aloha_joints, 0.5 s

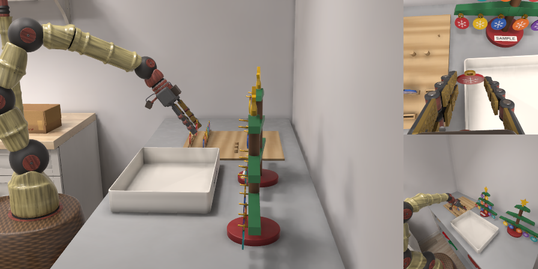R joints -16 -20 40 95 -32 37 54, 607 69 995, 58 -18 -80, -29 -96 0, 47. Torso joints 14. Base. Camera 351 -1554 1410, 17 95 -26, 98 -18 -3
[-0.273, -0.349, 0.691, 1.657, -0.561, 0.653, 0.937, 0.36, 0.014, 0.000, 0.000, 0.000]

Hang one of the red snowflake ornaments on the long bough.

[0.018, -0.325, 0.636, 1.705, -0.322, 0.558, 0.515, 0.33, 0.014, 0.000, 0.000, 0.000]
